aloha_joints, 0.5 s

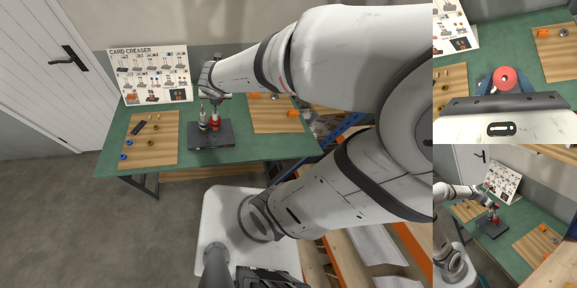R joints -36 -5 130 -48 29 -110, 466 200 248, 64 3 -77, 6 -100 1, 52. Torso joints 449. Base. Camera -8 156 646, 53 5 -85, 9 -100 0
[-0.633, -0.090, 2.273, -0.835, 0.499, -1.915, 0.48, 0.449, 0.000, 0.000, 0.000]

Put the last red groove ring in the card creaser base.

[-0.646, -0.078, 2.271, -0.855, 0.499, -1.883, 0.39, 0.449, 0.000, 0.000, 0.000]
